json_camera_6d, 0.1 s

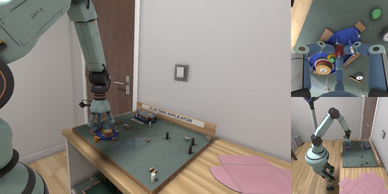R -217 154 748, -5 97 22, 58 -15 80, 22, tips 0 -20 133, 16 9 132, -16 9 132. Base. Camera 357, 4 -97 -23
{"arm": {"position": [-0.217, 0.154, 0.748], "rotation": [-0.811, -0.164, 0.561, 0.583, -0.152, 0.798], "gripper": 0.022, "thumb": [0.000, -0.020, 0.133], "index": [0.016, 0.009, 0.132], "middle": [-0.016, 0.009, 0.132]}, "base": [0.000, 0.000, 0.000]}

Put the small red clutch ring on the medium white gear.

{"arm": {"position": [-0.217, 0.155, 0.748], "rotation": [-0.811, -0.164, 0.561, 0.583, -0.152, 0.798], "gripper": 0.019, "thumb": [0.000, -0.020, 0.132], "index": [0.015, 0.009, 0.132], "middle": [-0.015, 0.009, 0.132]}, "base": [0.000, 0.000, 0.000]}
